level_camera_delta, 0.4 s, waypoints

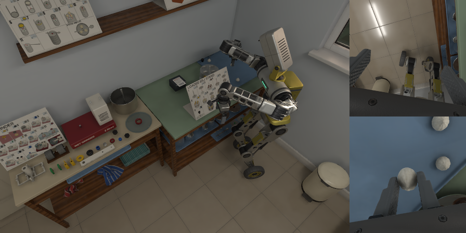R 509 1218 1664, 1 100 0, -9 0 -100, 29. L 249 989 843, 0 100 0, -12 0 99, 110. Base. Camera 2154, -2 76 64, 100 3 0

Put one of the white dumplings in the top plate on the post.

R357462474499468501498 L500500500 B500500500
